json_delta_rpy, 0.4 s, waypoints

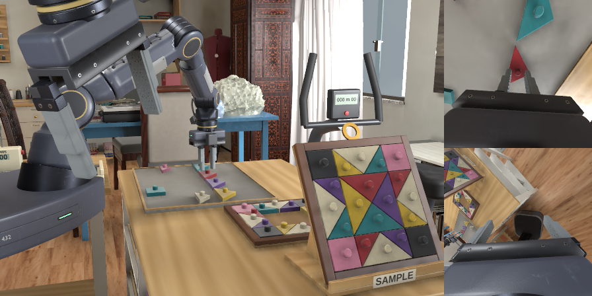R 603 -236 1125, 0 39 -92, 4 -92 -39, 110. L 144 698 846, 0 0 -100, 57 82 0, 28. Base. Camera 919 -591 1197, -48 86 -19, 87 49 -1

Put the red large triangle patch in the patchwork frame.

{"right": {"position": {"x": 0.0, "y": 0.2, "z": 0.1}, "rotation": {"roll": 0.1, "pitch": 0.0, "yaw": 0.0}}, "left": {"position": {"x": 0.4, "y": -0.1, "z": -11.1}, "rotation": {"roll": 0.4, "pitch": -0.1, "yaw": 0.0}, "grip": 0.12}, "base": {"forward": 0.1, "left": 0.0, "turn_left": 0.0}}
